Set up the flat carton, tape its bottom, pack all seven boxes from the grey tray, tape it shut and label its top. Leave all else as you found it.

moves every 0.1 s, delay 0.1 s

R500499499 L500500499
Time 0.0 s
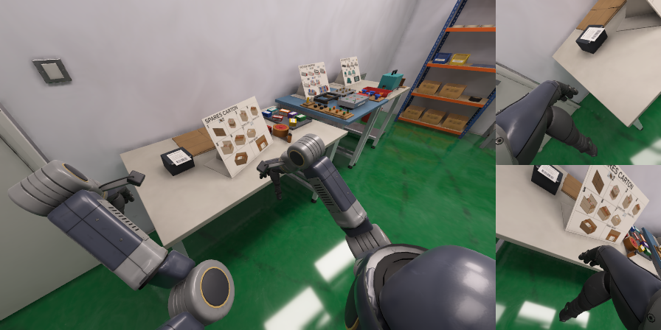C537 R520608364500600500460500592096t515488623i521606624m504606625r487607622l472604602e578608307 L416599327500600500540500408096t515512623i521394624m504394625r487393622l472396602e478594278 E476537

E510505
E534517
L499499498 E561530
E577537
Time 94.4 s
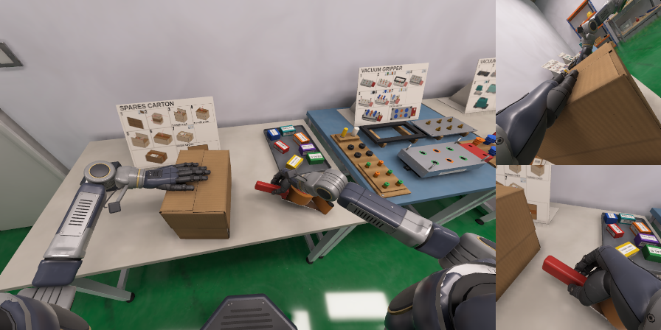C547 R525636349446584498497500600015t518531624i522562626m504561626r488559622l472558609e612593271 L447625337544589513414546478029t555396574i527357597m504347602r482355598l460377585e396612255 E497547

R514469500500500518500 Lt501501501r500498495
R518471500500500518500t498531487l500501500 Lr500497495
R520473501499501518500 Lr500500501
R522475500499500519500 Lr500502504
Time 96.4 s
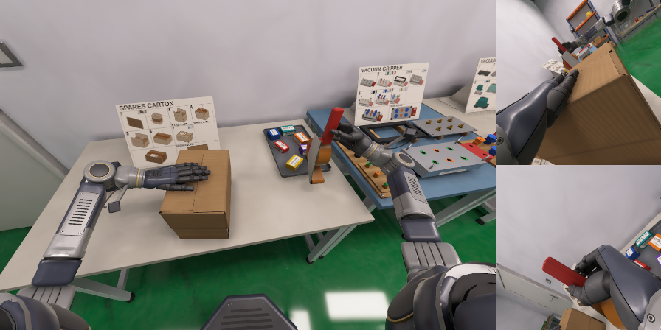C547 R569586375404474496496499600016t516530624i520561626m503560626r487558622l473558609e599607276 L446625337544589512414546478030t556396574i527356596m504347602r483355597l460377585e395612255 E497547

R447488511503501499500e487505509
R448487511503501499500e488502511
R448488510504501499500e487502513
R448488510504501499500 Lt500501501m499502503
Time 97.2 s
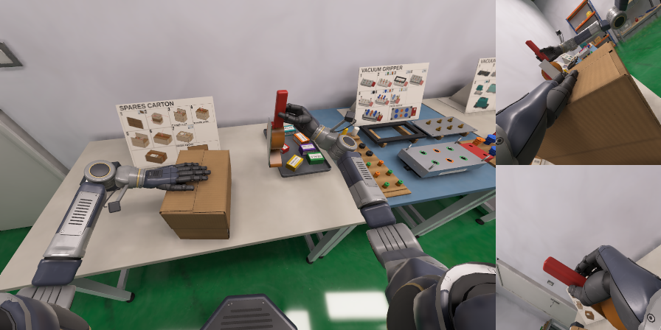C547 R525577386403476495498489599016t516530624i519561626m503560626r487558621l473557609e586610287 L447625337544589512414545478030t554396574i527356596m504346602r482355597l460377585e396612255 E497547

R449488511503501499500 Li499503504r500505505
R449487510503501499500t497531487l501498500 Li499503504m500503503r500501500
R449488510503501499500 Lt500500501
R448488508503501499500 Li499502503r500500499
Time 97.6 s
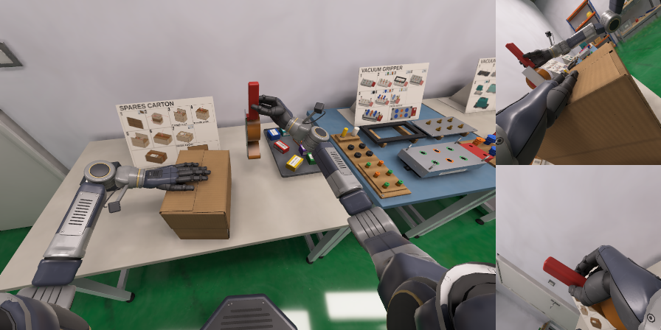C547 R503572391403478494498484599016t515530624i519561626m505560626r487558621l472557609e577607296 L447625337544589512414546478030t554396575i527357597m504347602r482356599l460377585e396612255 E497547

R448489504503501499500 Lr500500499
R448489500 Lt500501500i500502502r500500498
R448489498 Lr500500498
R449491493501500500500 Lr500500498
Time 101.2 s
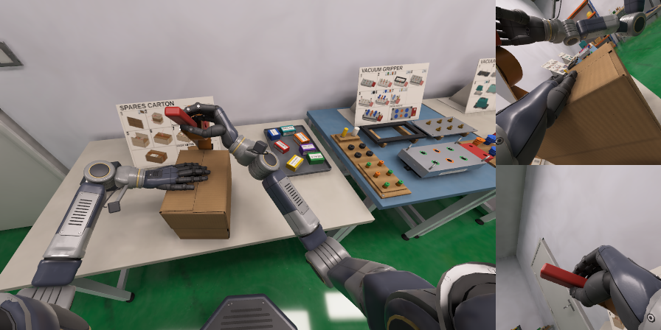C547 R461559346403483486499440580016t512528624i521558625m504560625r488561621l472561609e552625281 L447625337544589512414546478029t552395575i526357597m504346600r482355597l460377585e396612255 E497547

R501501489499500500500i499487495m500493498r500497499 L502497500i501501499m500501501
L500489499500501503500t501501500i501501498
L489486498500501503500t502501500i501499497
L475488495500500504500t503501500r500499499
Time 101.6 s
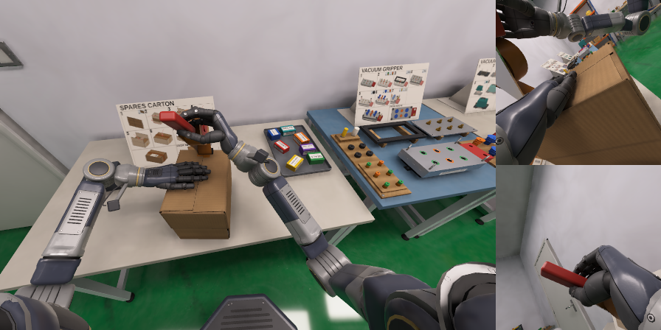C547 R461559340403483485499438579016t513528624i521559625m503560626r488561621l472561609e552626278 L447623337543590512413544478028t551395574i527358599m504347602r482356599l460377585e395611256 E497547

R501501499 L464492494500500506500t504501500i500499500e486485496
L461495494500500506500t502500500i499501502e485484496
L465499494499500505500t502500500i500501501
L473505495499500504500
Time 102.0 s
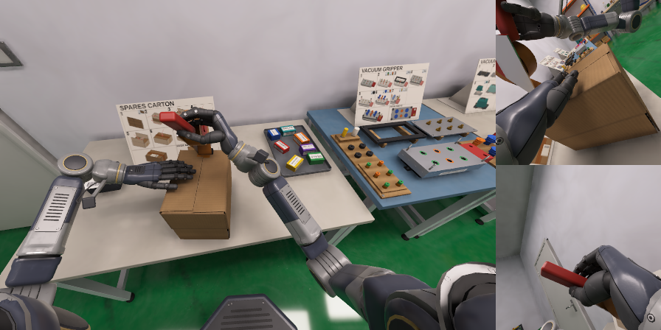C547 R461559340403483485499438579016t513528624i521559625m503560626r488561621l472561609e553626277 L433620335536592512410538478030t555396574i527356596m504347602r482356598l460377585e390606254 E497547

Rt511534486m501493497 L486512498i500499500
R502502497 L497517499
R502506482502500500500 L501512499t501500500m500501502
R502511465505500500500 L501507499i500503503m500501502
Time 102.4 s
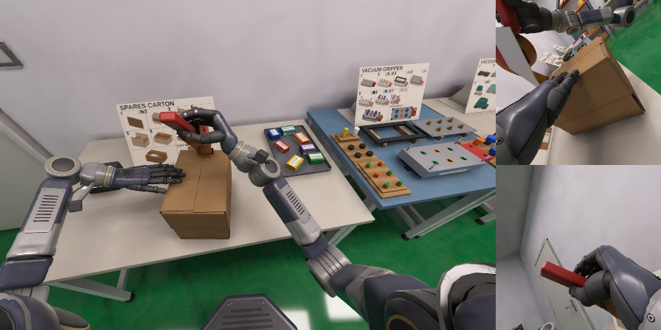C547 R461559340403483485499438579016t514528624i521559625m504560626r488561621l472561609e553626277 L425624334534593511409536478032t556396574i527354594m504344598r482354595l460377585e390606253 E497547

R502512457506500501500 Lm500504506
R502512456506500501500
R502513457506499500500 Lt499500500m501506507r501504505
R503513458506499500500 Li500504505m501506507
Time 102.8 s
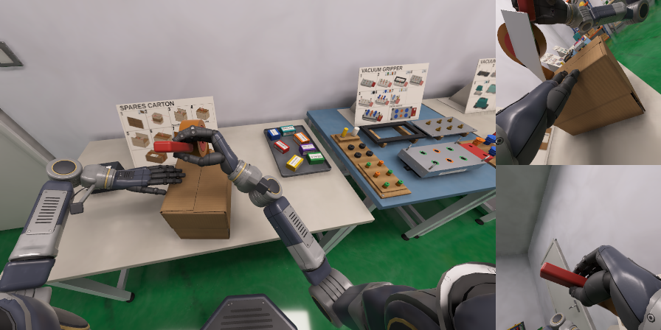C547 R461564323403484484500430571016t513528624i521559625m504560626r488562621l472562609e552632262 L425625334535593512410537478034t557396574i527353592m504343597r482353594l460377585e390606253 E497547

R502513457506500500500t513535486 Li500505505m501507507r501505506
R502513457506500501500 Li500505506m501507508r501505506
R502516459508499501500 Lr501505506
R502521461510499500500 Lt499499500m501506507r501506506
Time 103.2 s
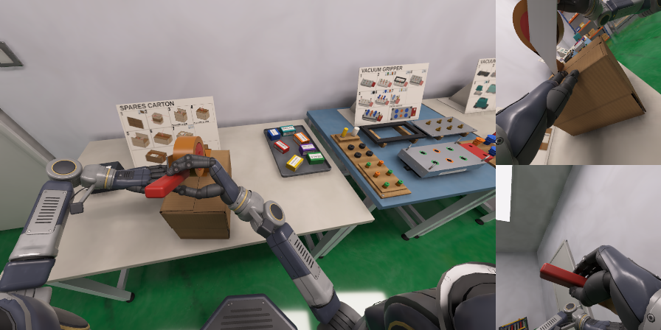C547 R462570304403486482500422562016t513528624i521559625m504560626r488562621l472563609e554634245 L425625334536593512410538478033t556396574i527354593m504344598r482353595l460377585e390606253 E497547

R502525463511499500500 Li500505506m501507508r501506507
R502526465511499501500 Li500506507m501508509
R501527466511500501500t514535485i499488495 Lt501500500i500506507
R501527465512500500500e501492470 Li500507508m501508509r501506507
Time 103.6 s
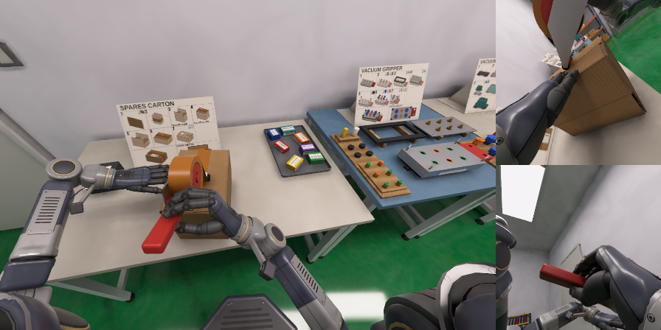C547 R463580288403489479500411546016t512528625i521558625m504560626r488562621l473563609e556632231 L425624334536592512410538478031t555396574i527355594m504345599r482354596l460377585e390607253 E497547

R502527464512499500500e501492472 Lt499500500i500507508m501509509
R502527465511499501500t516535485i499489496r500496499 Li500507508m501509509r501505506
R501527466512499501500 Lt499500500m501509509r501504505
R501528469513499500500 Lt501500500m501509509r501504504
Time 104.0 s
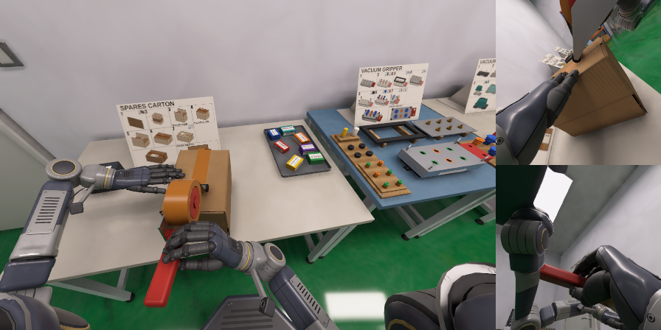C547 R463592273403493478501403525016t512528625i520558625m504560626r488563621l473564609e557629220 L425624335537592513410539478030t555396574i527356596m504346601r482355598l460377585e390607254 E497547

R502529475513499500500 Li500507507m501509510
R501530481514499500500 Lr501505505
R501531485515500501500 Li500507507r501504503
R501530488516500501500 L501508499498501505500t501500500
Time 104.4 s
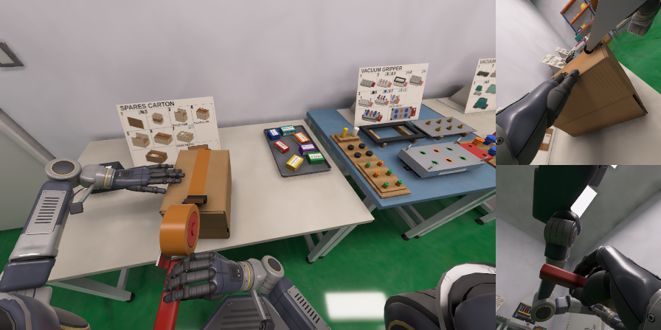C547 R464604261403498476502400501016t513528625i520558625m504560626r487563621l473563609e557628217 L425624335537592513411539478029t556396574i527357597m504347602r482356599l460377585e390607254 E497547

R500528494515500500500 Lr501503502
R500527500514499500500 Lm501508508r501503502
R500527502514499500500 Lr501502501
R500526502514500500500 Lt499500500i501506506r501501500
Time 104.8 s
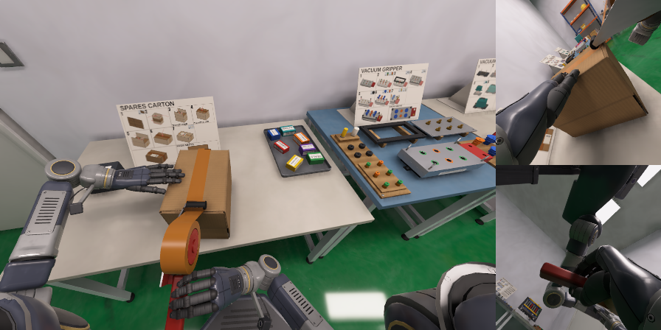C547 R464617258403503476503403475016t514528624i520559625m504560626r487562621l473562609e557630222 L425624335537592513411539478030t557396574i527357597m504347603r482357600l460377585e390607253 E497547

R500526502514500501500 Lm501507507r501500499
R500525503514500501500 Li501505506r501499497
R500524505514500500500 Lr501498496
R501523506513500500500 Lr501498495
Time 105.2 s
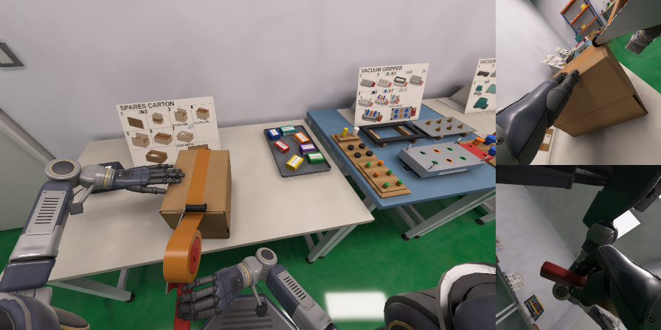C547 R464629259403508478504412452016t515529624i520559625m504560626r487562621l472562609e556632229 L425624335537592513411539478030t556396574i527357597m504347602r482356599l460377585e390607253 E497547

R501521502511500500500t514534485i500486494m500492496l498494499 L501507499r501497495
R501521498509500500500 Lr501497494
R500521498505500500500 Lr500500499
R500521500 Lm501509510r499502503
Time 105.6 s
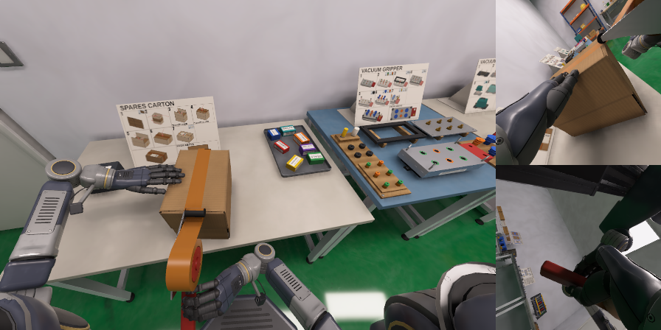C547 R464639260403512479504423436016t516529624i521560625m504560626r487561621l472561609e555633233 L425624334537592513410539478031t556396574i527355596m504346601r483353593l460377585e390607253 E497547

R501521501
R501519503t509533486l497494499 Li501507507m502510510r500502504
R501511504 Lm502509510r500501502
Rt506532487r501497499 Lm502510510
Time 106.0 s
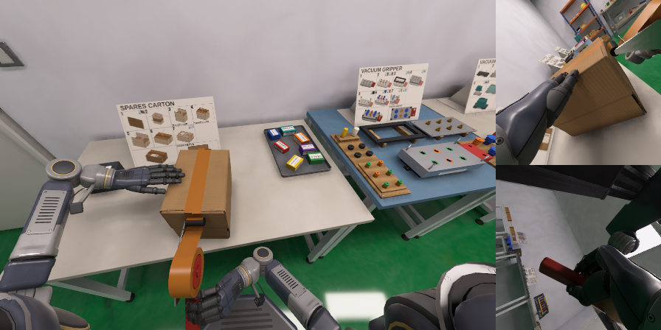C547 R464649259403512479505425434016t520529624i521560625m504560626r487561621l473560609e555633237 L425624335537592512410539478031t556396574i527355596m504345601r482354596l460377585e390607254 E497547

R500498504 Li501507507
Rt505532487 Li501508508
R500496503 Lm502511510r500501502
R501489499
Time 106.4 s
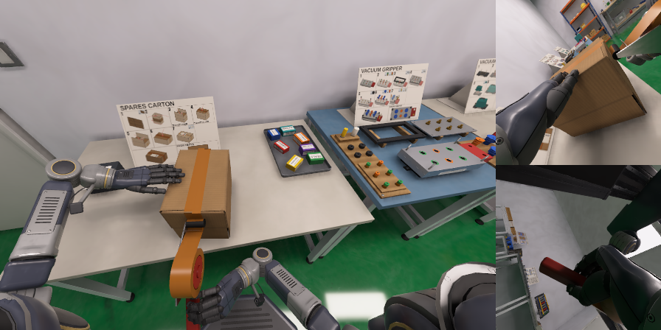C547 R464650259403513479504425434016t520529624i521560625m504560626r488561621l473559610e555633237 L425624335537592512410539478031t556396574i526356596m504346601r482354597l460377585e390607254 E497547

R501481495t504532487l498495499 Lm502511511r500501501
R501477492 Lm502510510r500504504
R501475491t501531488i499483494m501491497l500496499 Li501508508r500501501
R501475491 Lm503511511
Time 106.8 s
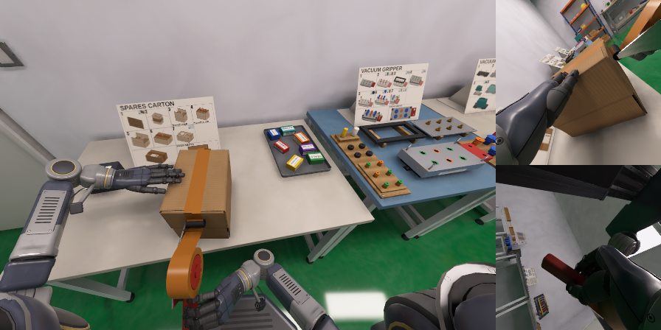C547 R464643256403513479504424435015t522531624i521563626m504560626r488559620l472556609e556633232 L425624335537592513410539478030t556396574i526357597m504347602r482356599l460377585e390607254 E497547

R501475492t498529488i499480493m501491496l501501500 Li501508508m503511512r500500499
R501474491498500501500 Lr500500499
R501473490t492527488i500477491 Lm503511511r500500499
R501471487496500501500t488526488m500495497l500499500 Lm503510510r500500498
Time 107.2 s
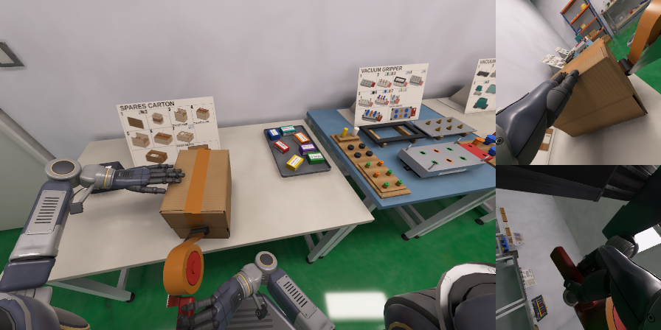C547 R464633252403512479504423436010t531535623i518564626m504555624r488558620l473556609e557631225 L425624335537592513411539478030t556396574i527357597m504347602r483356599l460377585e390607254 E497547

R501467484495500501500t480525490i502480493m500498499l500499500 Li501508508m503509509r499500498
R502457488492500500500t476525490 Lm502510510r499500497
R501450492489500500500t475526489 Li501508509m502510509r499499496
R501447496487500500500t474526489 Lr499501498
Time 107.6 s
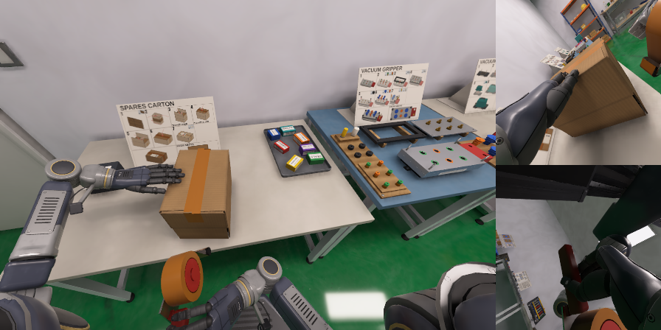C547 R464617246403511478503416446007t536535622i519562626m505551622r488558620l473555609e558628218 L425624335537592513411539478030t556396574i527357597m504347602r482355598l460377585e390607254 E497547

R501448500486500500500t474526488i502480492 Li501508508r500499498
R501450509485501500500 Li501508508r500499501
R500452518484501501500 Lm502511511
R500454522483500501500t477528487i500481493m500497498 Lr500501502
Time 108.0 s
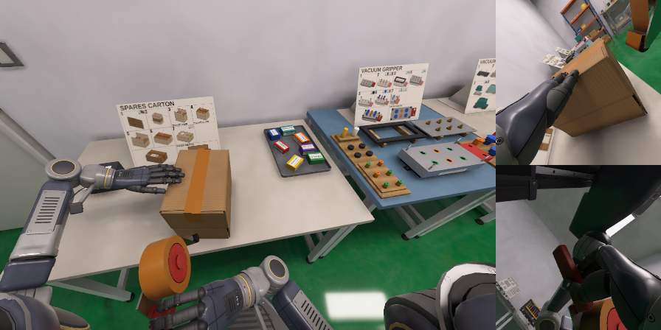C547 R464594248403506476502406467011t530532623i521563626m504553623r488558620l473555609e559627214 L425624335537592512411539478030t556396574i527356597m504347601r482354595l460377585e390607254 E497547

R500454522483500500500
R500454522483501500500
R500455523483501500500 Lr501501501
R500462525483500500500 Lr500500501
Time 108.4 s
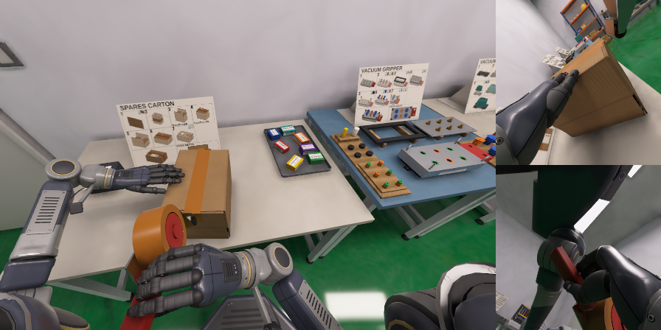C547 R464574258403500475501400494012t527531624i521563626m504554623r488558620l473555609e557630221 L425624335537592512411539478030t556396574i527356597m504347602r482355597l460377585e390607254 E497547

R500467531482501501500t494534486i499483493m500497499 Lr500501502
R499474532483501500500t502533487m501492496 Lr500500501
R500477533483502500500 Lr500500499
R500478533483501500500t496531487i500479492 Lr500499499
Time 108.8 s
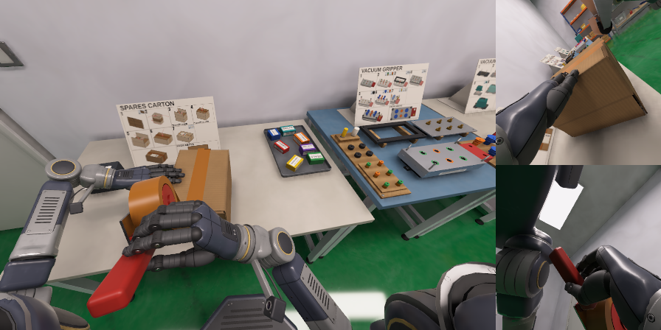C547 R463561271403494476500402521012t528531624i520563626m504554623r488558620l473555609e556633233 L425624335537592512411539478030t556396574i527356597m504346601r482354597l460377585e390607253 E497547

R499479533483501500500t488529488i501481493m500499500
R498479534483501499500t483527489 Li500508509r500501500
R498479533483501499500t484528489i500479492m500499500 Lr500499498
R500479532483501500500i500477491m500497498 Li500509509r500499499
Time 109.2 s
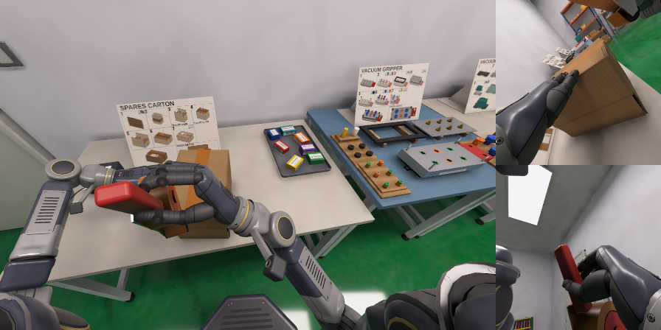C547 R463552286403489478499412547011t530532624i520563626m505553622r488558620l473555609e554634247 L425624335537592512411539478030t556396574i527356597m505346601r482355597l460377585e390607253 E497547

R502481530484501500500 Li500510509m502511512r500501501
R505485531484501500500
R510489534483501500500t486528488i501478491 Li500509508
R512491537482500499500 Lm502510510
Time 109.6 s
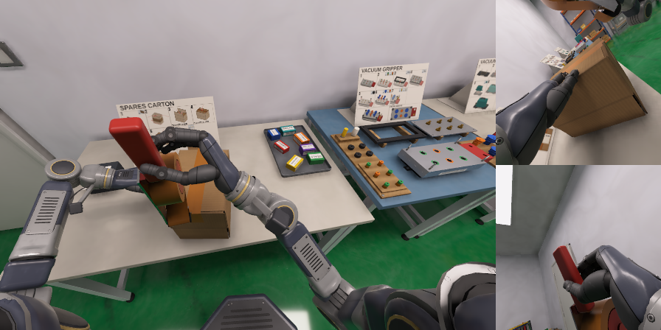C547 R464545300403485482499426567011t528532624i519563626m504553622r488558620l473555609e554632262 L425624334537592513411539478030t556396574i527357597m504346602r482355597l460377585e390607253 E497547

R512492537482500499500 Li500509509
R513492537481500500500 Li500508508
R513493537481500500500t491530487i501480492m501493497 Li500508509
R513492537482501500500 Li500509509
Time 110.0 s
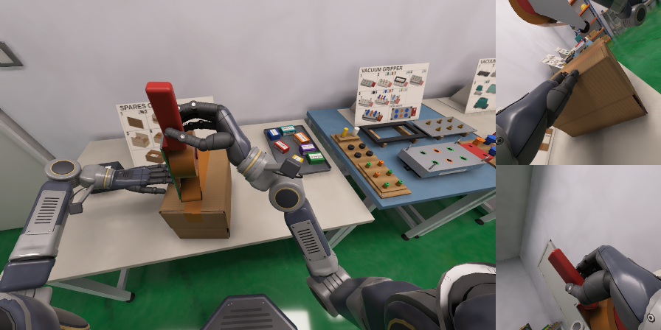C547 R469541317403482487498448585014t522530624i519562625m504556623r488558620l473555609e551630269 L425624334537592513411539478030t556396574i527357597m504346602r482355597l460377585e390607253 E497547

R512492535482501500500 Li500509509m502510510
R509494525487500500500t494531487i500482493 Lr501500501
hold
R502498501
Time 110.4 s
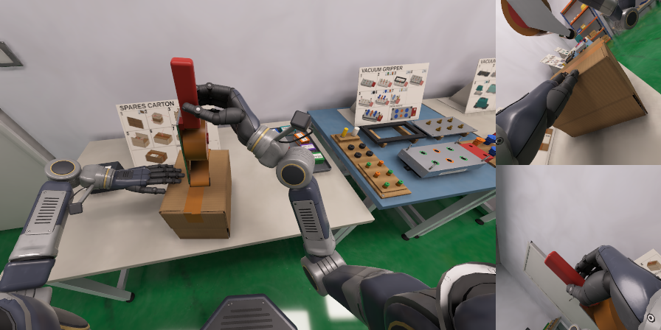C547 R473539330402480491498467595015t520529624i521561625m505557623r488558620l473555609e548626278 L425624334537592513411539478030t556396574i527357597m504346602r482354597l460377585e390607253 E497547

Rt498531487m500489495 Lr500499499
Lr499500500
R516502499498500500500 L501499499r499499498
R539506500494500500500 L501487499
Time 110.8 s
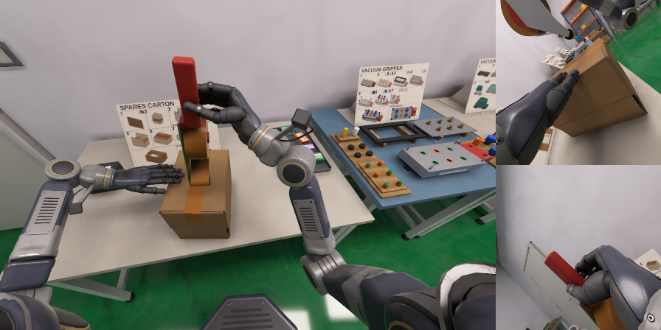C547 R474539329402480491498468595015t520529624i521561625m504557623r488558620l473555609e548626278 L425624334537592512411539478030t556396574i527357597m504347602r482354597l460377585e390607253 E497547

R553507500492500500500t499531488i499483494 L490476498m502509508r500499498e487482505
R556507499492500500500 L476469497i500505505m501505504r500499498e483475505
R554511499493500500500 L479470499500496501500i500495495m499495495r500499498
R551517500495500501500t500532487 L496477501500489500500i500492492m498492492r500498497
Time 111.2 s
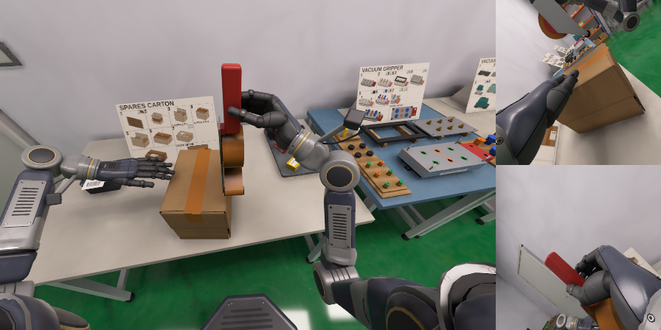C547 R496543330402480494499480598015t520529625i520561626m504557623r488558620l473555609e555629272 L418613334533594511409535477021t556396574i527366606m506356611r482357600l460377585e385600254 E497547

R550522501497499502500 L511484503500485499500i500492492m498492492
R550524502497499501500 L519487504501483499500r500497497
R550524502497499501500 L522489505501482499500
R550524502497499502500t501531487m500488494 L522489505501482498500m500499499r500497497e505510488
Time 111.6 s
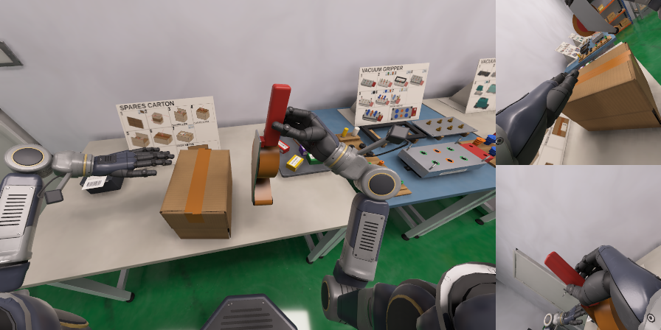C547 R517553331403478496499486599015t520529625i520561626m504557623r488558620l473555609e558632262 L422607336531593519417537457029t556396574i527357597m504347603r482356599l460377585e386602250 E497547

R549524502497499502500 L521488504501482497500r500498497e505508489
R549525502497499501500 L521488504501482497500e505507492
R549525502497499501500 L522488504501482498500
R549524502497499501500t502531487m502489495 L522489504501482498500r500499498
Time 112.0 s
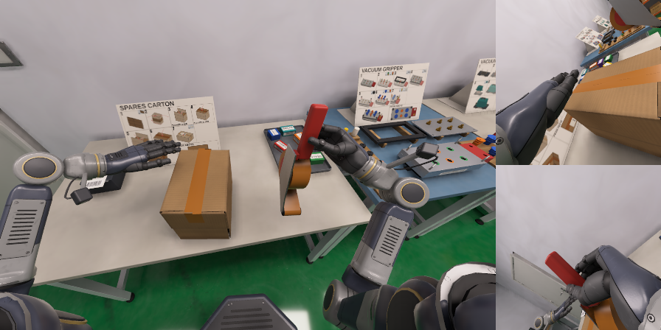C547 R539564332403476496498491600015t520529624i520561626m503556623r488558620l473555609e558632258 L431602339528592528433540437030t556396574i527357597m504347602r483356599l460377585e388605246 E497547

R549524502497499501500 L522489505501482498500
R549524502497499501500 L521488505501482498500
R549524502497499502500 L521488504501482498500
R548523502497499501500 L522488504501482498500
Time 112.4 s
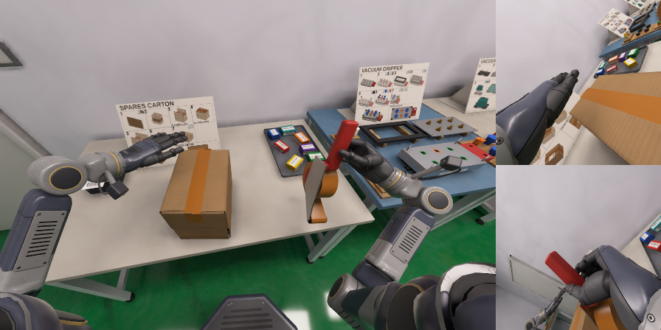C547 R560574333404474496497495600015t521529624i520561626m504557623r488558620l473555609e562631261 L440597342521591536454542422030t556396574i527357597m504347602r483357601l460377585e389607246 E497547

R543523504497500500500 L522489504501482498500e502497522
R535523506497500499500t503531487 L521489505501482498500e504496529
R512522515498500495500 L521488505501482497500e507495536
R483521526500499489500 L520488505501482497500
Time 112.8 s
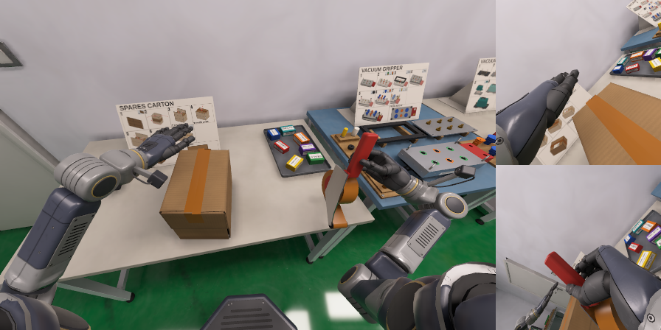C547 R577585336403474497497500600015t521529624i520561626m504556623r488558620l473555609e570628266 L449592344514590541478544413030t556396574i527357597m504347602r483357601l460377585e390606256 E497547

R464521530501499485500 L519488506501481498500
R459522527501500483500 L520488506501481498500r499497497
R460522521501500482500 L521488505501482498500
R461522515501499482500t502531488m501488494 L521488505501482498500r500497496
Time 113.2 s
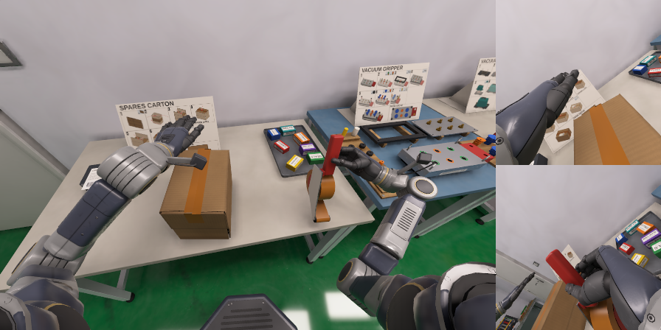C547 R563596348400497495495499600014t522529624i520561626m504556623r488558620l473555609e570627269 L458587347505589545504545411030t556396574i527357597m504347602r482356599l460377585e396601275 E497547

R463519508501499482500 L516490503501485495500r500498497
R464517502501499481500 L510493501500491490500r500500499e515497515
R465514497501498481500 L502497500500495486500r500501501e505507499
R467513495502498481500m501487493 L498499499501498484500
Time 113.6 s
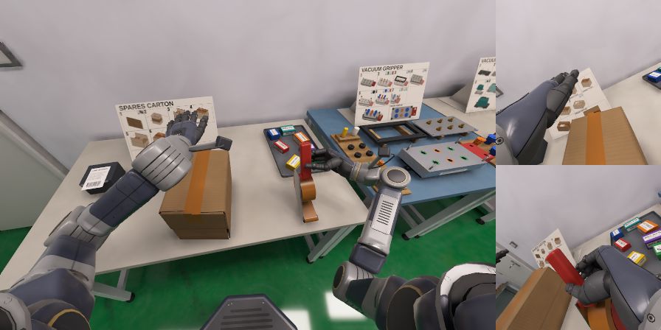C547 R547606351403525493493500600014t522530624i520562626m504556624r488558620l473555609e566629267 L464584349506588546526543414030t556396574i527357597m504347602r482355597l460377585e406597290 E497547

R469515494502498481500 L496500498501500482500
R471516493502498481500 L497500499500500482500
R473519492502497481500 L498500499500500482500
R476522492502497481500 L498500499501500482500
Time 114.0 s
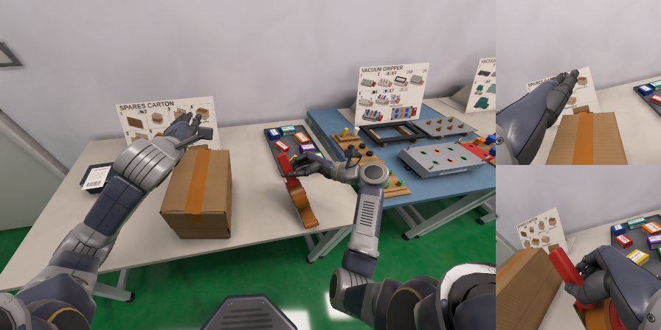C547 R534615349414551491489499599013t525530624i520562626m503555623r488558620l473555609e563630265 L464584349529584547538535414030t556396574i527357597m504347602r482355598l460377585e407605284 E497547

R477524491502497481500t498529488i500481493m502489492 L497501498501499481500e503520478
R479525490503497482500 L497501498501499481500
R483527490503496482500t495528489 L498501499501499482500
R488529491504496481500 L498501499501500482500
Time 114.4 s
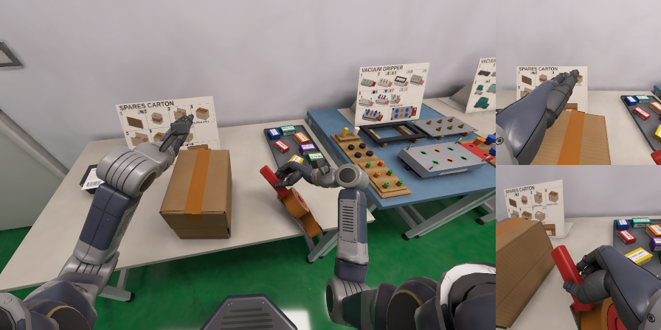C547 R525627346432573489484500599012t528531624i521563626m503553621r488558620l473555609e560631261 L464584349551572548547524415030t556396574i527357597m504347602r482355598l460377585e409613275 E497547

R494532492504496482500 L499501499500500482500
R500533492504496482500t492528489m501491495 L498501499500499482500
R509533496504497482500 L499501499501499482500
R518532501504499483500 L499502499501499482500
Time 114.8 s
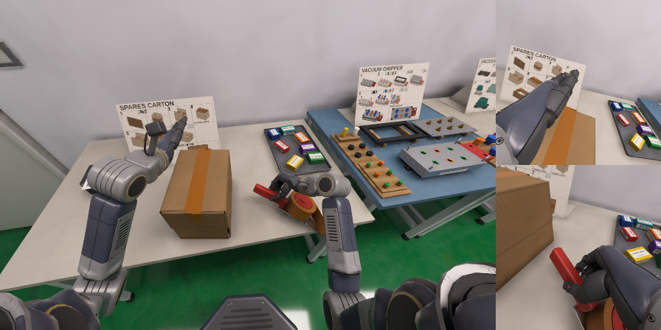C547 R525641343456589490478500598012t528530624i521562626m503552620r488558620l473555609e557633255 L464584349568555549552510415030t556396574i527357597m504347602r482355598l460377585e414621266 E497547

R520526502503500487500t491528489m501492496 L499502499501500482500
R516517502502500492500t490521493i499486495m501494497l500501500 L499502499501500482500e515511479
R510509502501500496500t490520493r499501501 L499502499500499482500
Rt490521493 L500502499500499482500
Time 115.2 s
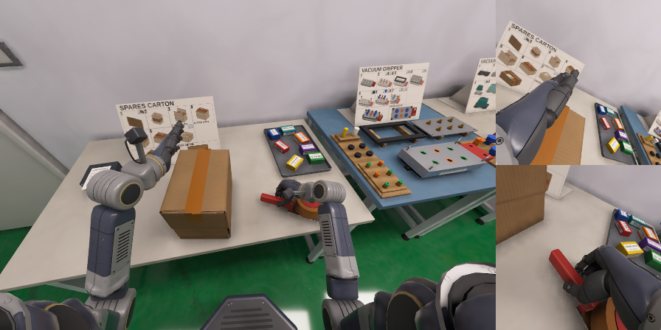C547 R532652344472596494478500597013t527529624i521562626m503552620r488558620l473555609e556633251 L464584349580534549554497416030t556396574i527357597m504347602r482355598l460377585e421628256 E497547

Rt491525491r499500500 L500502499501499481500
Rt491528490i500485495m501493497r500498500 L500502499501499482500
Rt492531488i500483494 L500501499500500488500
Rt492532488r501498500 L500500499500500495500
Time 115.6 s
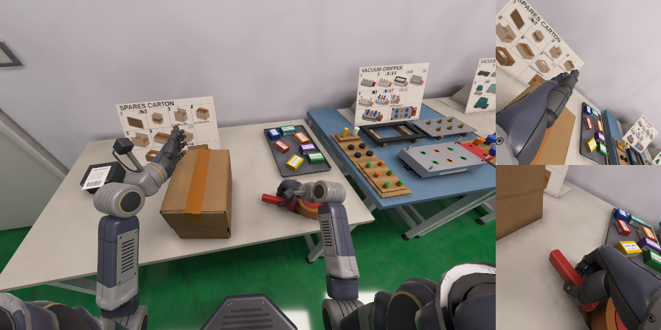C547 R533652345473596494478500598013t526529625i521561626m503552620r487558621l473556609e556633252 L464584349585512551552483416030t556396574i527357597m504347602r482355598l460377585e430632248 E497547

Rt491531488r500498499
Rm501492496r500498499
Rt496527490i499485494m501493496
R500500499500499500500t496513497i500493498m501497499r500500501
Rt500499500i501500500m500501500r500501501
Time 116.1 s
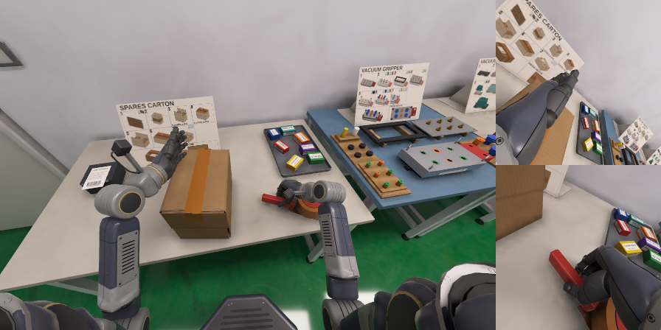C547 R533652345473596494478500598013t526529625i520561625m503552620r488555620l473556609e556633252 L464584349586510551551482416030t556396574i527357597m504347602r482355598l460377585e432632247 E497547

Rt500498500i501502500m500502500r500503500l500502500
Rt500498499i500503500m499504500r500504500l500504500
Rt499497500i500504500m500504501r500505500l500505500
Rt495493500i500509500m500512503r500510501l499514500
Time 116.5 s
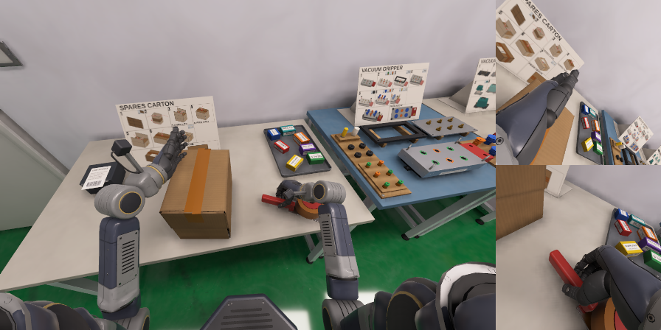C547 R533652344473596494477500597019t527525624i521564626m503555620r488559621l473559609e556633251 L464584349586510551551482416030t556396574i527357597m504347602r482355598l460377585e431632247 E497547

Rt491487500i500515500m500519504r500514501l498519501
Rt491490500m500519504r500512501l500516500
Rt494495500m501513502r500511500l501510500
Rt496499500r500508500l501505500
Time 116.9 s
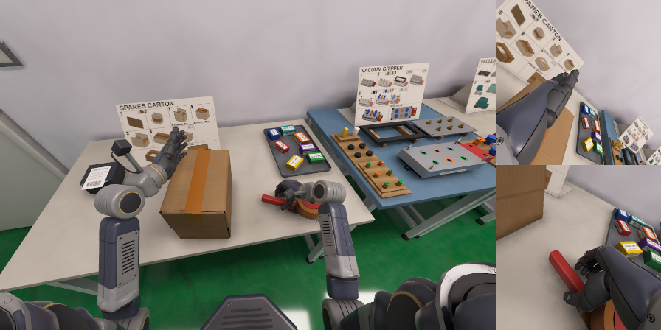C547 R533652344473596494477500597048t518514625i521579626m503575625r488573622l472578609e556633251 L464584349586510551551482416030t556396574i527357597m504347602r482355598l460377585e431632247 E497547

Rl500503500
Rm500501500
hold
hold
R500484499
